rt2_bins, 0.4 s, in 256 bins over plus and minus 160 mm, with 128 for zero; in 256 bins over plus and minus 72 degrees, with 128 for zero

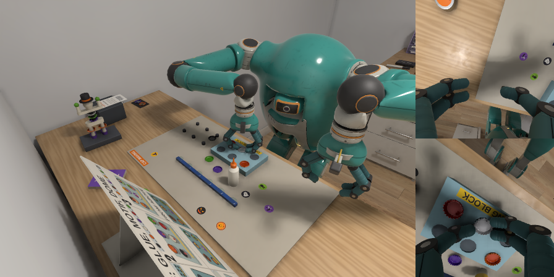R 381 14 27, -1 0 -100, -59 81 1, 22, tips 0 -23 130, 12 16 131, -12 16 131. L 427 318 118, 0 0 -100, 24 -97 0, 48, tips 0 33 130, 12 -32 131, -12 -32 131. Base. Camera 880 442 557, -51 -63 -59, -75 66 -5

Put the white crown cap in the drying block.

0 128 128 128 128 128 128 212 128 125 129 128 130 129 128 130 129 128 128 128 128 128 128 157 128 128 128 128 128 128 128 128 128 128 128 128
